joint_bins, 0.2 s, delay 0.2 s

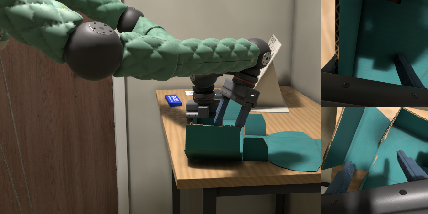R joints 62 11 -75 65 73 -103 17, 828 32 105, -33 -10 -94, -55 83 11, 81. L joints 56 40 -83 93 62 -75 -38, 760 187 13, 3 0 -100, 100 -5 3, 80. Torso joints 870. Base. Camera 829 -1205 471, -15 96 -25, 99 15 -2

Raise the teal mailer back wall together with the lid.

130 134 124 138 119 145 78 252 128 128 128 128 128 128 128 186 128 128 128 128
